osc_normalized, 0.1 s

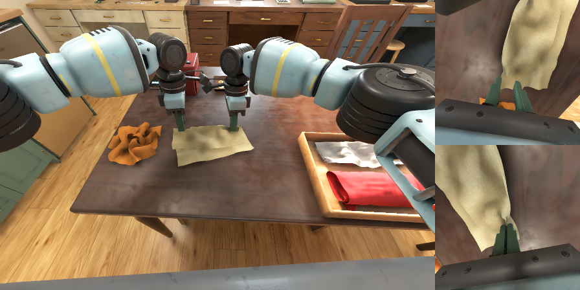R 613 -78 23, -20 0 -98, 98 1 -20, 2. L 602 93 55, -11 1 -99, -99 -9 11, 26. Base. Head -3 52. Camera 224 -4 423, 61 -3 -79, -5 -100 0

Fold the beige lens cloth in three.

[0.000, 0.000, 0.000, 0.000, 0.000, 0.000, 1.00, -0.044, -0.013, -0.006, -0.006, -0.014, 0.018, 0.47, 0.000, 0.000, 0.000, 0.000, 0.000]
